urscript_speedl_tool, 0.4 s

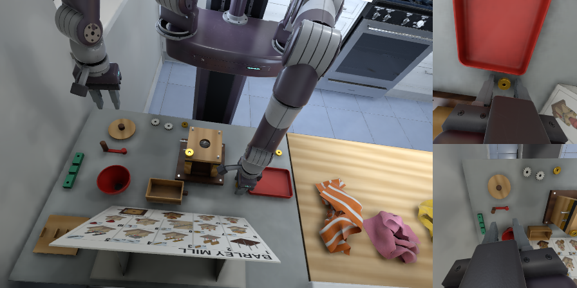R -236 495 440, 0 100 1, 99 0 12, 34. L 188 704 304, -1 100 0, -5 0 -100, 44. Base. Camera 716, 12 83 55, 99 -15 0

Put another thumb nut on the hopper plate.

speedl(in_tool([0.000, 0.000, 0.000, 0.00, 0.00, 0.00]), a=5) # right
rq_move(163) # right
speedl(in_tool([0.000, 0.000, 0.001, -0.01, 0.01, 0.00]), a=5) # left
rq_move(228) # left
set_base([0.000, 0.000, 0.000])
